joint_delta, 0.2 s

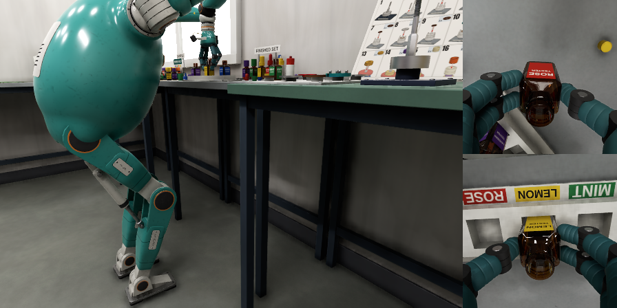R joints 145 46 -98 112 116 -71 -2, 401 0 920, 0 0 -100, 0 100 0, 31, tips 0 -24 145, 12 23 146, -12 23 146. L joints 133 69 -92 101 -70 85 24, 518 177 941, 1 -1 -100, 84 -55 1, 31, tips 0 24 145, 12 -23 146, -12 -23 146. Torso joints 371. Base. Camera -270 -1100 883, 56 78 -28, 81 -58 -2

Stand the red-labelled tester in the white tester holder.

R496498498503494504503485t500515495i500488496m500487496 L500500500500500500500485t500484495i500513496m500512497
